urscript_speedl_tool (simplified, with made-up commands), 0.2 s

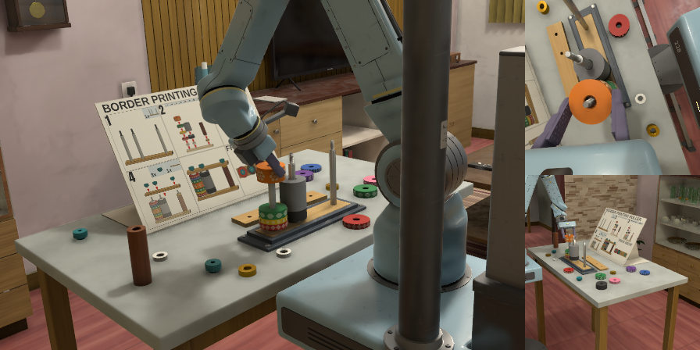R 11 337 1115, 48 82 32, 56 0 -83, 56. Base. Camera 489, -2 30 96, 100 5 0

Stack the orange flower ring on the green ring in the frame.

speedl(in_tool([-0.088, -0.002, 0.120, 0.00, 0.00, 0.00]), a=5)
rq_move(72)
set_base([0.000, 0.000, 0.00])
